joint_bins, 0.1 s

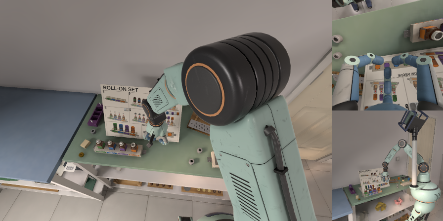R joints -38 35 109 -5 33 -8, 375 294 912, 0 0 -100, 64 77 0, 21, tips 0 -18 133, 16 9 132, -16 9 133. Torso joints 316. Base. Camera 44 218 1562, 62 7 -78, 11 -99 0

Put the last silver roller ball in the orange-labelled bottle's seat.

137 125 134 128 125 124 38 128 128 128 128 128 128 128 128 128 128 128 128 128
